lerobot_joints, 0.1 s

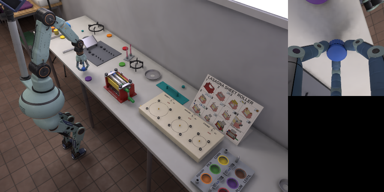R joints -5 11 132 -4 28 -108, 328 25 47, 0 -2 -100, -44 90 -2, 32, tips 0 -23 147, 22 12 146, -20 12 146. Torso joints 261. Base. Camera -428 -1500 1250, 51 51 -69, 71 -70 0
{"j1.pos": -5.1, "j2.pos": 10.9, "j3.pos": 132.4, "j4.pos": -4.1, "j5.pos": 28.0, "j6.pos": -107.6, "grip.pos": 22, "thumb_x.pos": 0.0, "thumb_y.pos": -22.5, "thumb_z.pos": 146.6, "index_x.pos": 21.8, "index_y.pos": 12.5, "index_z.pos": 146.3, "middle_x.pos": -20.3, "middle_y.pos": 12.2, "middle_z.pos": 146.5, "t1.pos": 261.1, "forward.pos": 0.0, "left.pos": 0.0, "turn_left.pos": 0.0}

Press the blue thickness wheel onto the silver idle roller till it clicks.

{"j1.pos": -11.5, "j2.pos": 7.4, "j3.pos": 128.0, "j4.pos": -21.0, "j5.pos": 41.6, "j6.pos": -90.4, "grip.pos": 12, "thumb_x.pos": 0.0, "thumb_y.pos": -9.5, "thumb_z.pos": 141.6, "index_x.pos": 6.8, "index_y.pos": 4.5, "index_z.pos": 139.3, "middle_x.pos": -5.3, "middle_y.pos": 2.2, "middle_z.pos": 139.5, "t1.pos": 261.1, "forward.pos": -0.1, "left.pos": 0.0, "turn_left.pos": 0.0}
